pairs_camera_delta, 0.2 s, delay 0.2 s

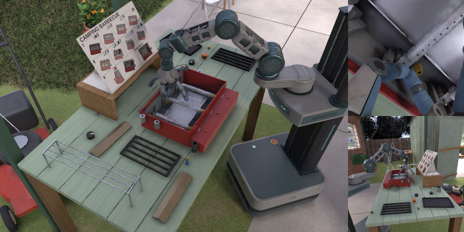R -31 -121 1596, 1 70 72, -50 62 -60, 0, tips 0 -6 155, 107 0 150, 0 7 156, -108 0 150. Base. Camera 1167, -1 -69 -72

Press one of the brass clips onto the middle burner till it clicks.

position x=+6 y=+2 z=-4 grip=+27 thumb thumb_x=+0 thumb_y=-16 thumb_z=+3 index index_x=+17 index_y=+0 index_z=-13 middle middle_x=+0 middle_y=+16 middle_z=+1 ring ring_x=-15 ring_y=+0 ring_z=-11 | base forward=+0 left=+0 turn_left=+0.0
